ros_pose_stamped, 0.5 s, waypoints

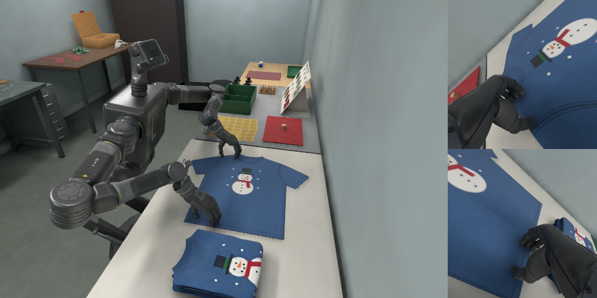R 370 -319 16, 0 0 -100, 99 -11 0, 49, tips 15 16 124, 21 79 125, 4 80 125, -12 78 122, -28 79 109. L 415 95 16, 0 -1 -100, -99 11 0, 48, tips 15 -16 125, 21 -79 125, 4 -80 125, -12 -77 122, -28 -79 109. Base. Camera 511 -1007 747, -9 84 -53, 99 11 1
right_pose: {position: {x: 0.3699, y: -0.3192, z: 0.0156}, orientation: {x: 0.746, y: 0.666, z: 0.001, w: 0.002}}
right_gripper: {position: 0.0487}
right_thumb: {thumb_x: 0.0148, thumb_y: 0.0160, thumb_z: 0.1242}
right_index: {index_x: 0.0207, index_y: 0.0792, index_z: 0.1253}
right_middle: {middle_x: 0.0042, middle_y: 0.0801, middle_z: 0.1249}
right_ring: {ring_x: -0.0122, ring_y: 0.0776, ring_z: 0.1216}
right_little: {little_x: -0.0277, little_y: 0.0789, little_z: 0.1091}
left_pose: {position: {x: 0.4151, y: 0.0952, z: 0.0157}, orientation: {x: 0.668, y: -0.745, z: 0.003, w: 0.000}}
left_gripper: {position: 0.0482}
left_thumb: {thumb_x: 0.0150, thumb_y: -0.0163, thumb_z: 0.1246}
left_index: {index_x: 0.0211, index_y: -0.0790, index_z: 0.1254}
left_middle: {middle_x: 0.0041, middle_y: -0.0800, middle_z: 0.1250}
left_ring: {ring_x: -0.0122, ring_y: -0.0772, ring_z: 0.1216}
left_little: {little_x: -0.0276, little_y: -0.0791, little_z: 0.1091}
base: {forward: 0.0000, left: 0.0000, turn_left: 0.000}

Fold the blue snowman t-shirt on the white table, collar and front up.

right_pose: {position: {x: 0.3704, y: -0.3198, z: 0.0125}, orientation: {x: 0.746, y: 0.666, z: 0.000, w: 0.001}}
right_gripper: {position: 0.0219}
right_thumb: {thumb_x: 0.0157, thumb_y: 0.0317, thumb_z: 0.1227}
right_index: {index_x: 0.0207, index_y: 0.0678, index_z: 0.1246}
right_middle: {middle_x: 0.0043, middle_y: 0.0709, middle_z: 0.1243}
right_ring: {ring_x: -0.0121, ring_y: 0.0675, ring_z: 0.1216}
right_little: {little_x: -0.0277, little_y: 0.0698, little_z: 0.1091}
left_pose: {position: {x: 0.4157, y: 0.0955, z: 0.0123}, orientation: {x: 0.668, y: -0.745, z: 0.003, w: 0.000}}
left_gripper: {position: 0.0218}
left_thumb: {thumb_x: 0.0152, thumb_y: -0.0308, thumb_z: 0.1231}
left_index: {index_x: 0.0211, index_y: -0.0670, index_z: 0.1244}
left_middle: {middle_x: 0.0041, middle_y: -0.0709, middle_z: 0.1238}
left_ring: {ring_x: -0.0122, ring_y: -0.0663, ring_z: 0.1216}
left_little: {little_x: -0.0277, little_y: -0.0683, little_z: 0.1091}
